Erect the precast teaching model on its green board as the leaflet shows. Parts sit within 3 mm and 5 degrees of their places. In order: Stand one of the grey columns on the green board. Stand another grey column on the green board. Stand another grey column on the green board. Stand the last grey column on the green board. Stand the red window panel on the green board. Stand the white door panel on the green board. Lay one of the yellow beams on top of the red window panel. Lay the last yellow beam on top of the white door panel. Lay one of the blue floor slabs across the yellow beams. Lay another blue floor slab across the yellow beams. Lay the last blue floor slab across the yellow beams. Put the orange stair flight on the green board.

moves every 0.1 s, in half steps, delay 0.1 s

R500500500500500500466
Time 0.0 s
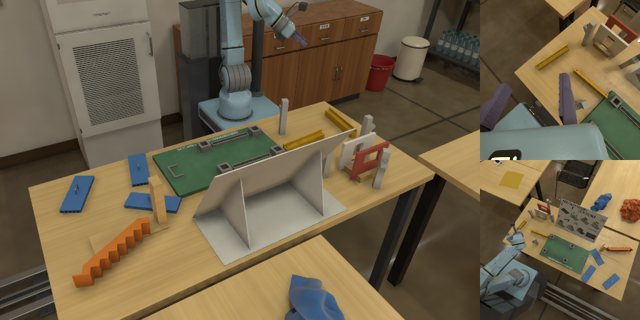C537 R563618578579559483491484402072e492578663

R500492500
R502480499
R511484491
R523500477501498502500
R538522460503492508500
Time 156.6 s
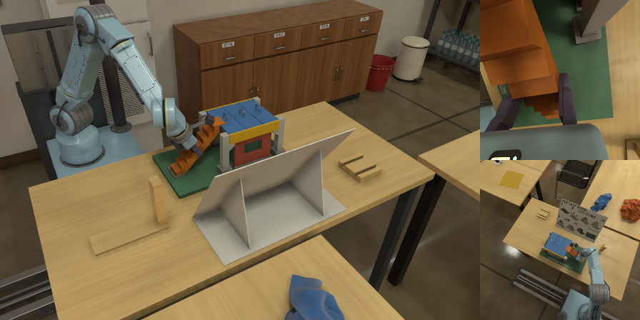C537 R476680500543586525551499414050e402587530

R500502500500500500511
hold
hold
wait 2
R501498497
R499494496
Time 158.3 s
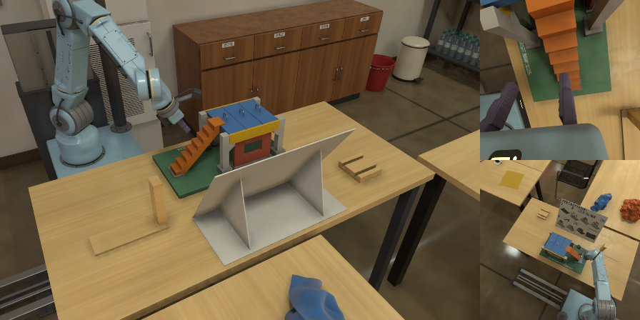C537 R466659505544586525551499414061e384579538

R495484511
R498494504
hold
hold
hold
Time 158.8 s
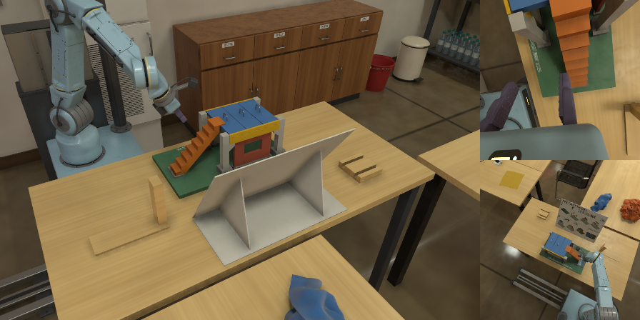C537 R464654508543587525551499414061e380578540

hold
hold
hold
hold
hold
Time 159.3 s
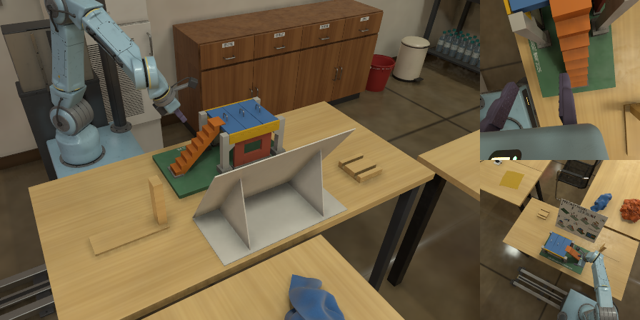C537 R464654508543586525551499414061e380578540

done
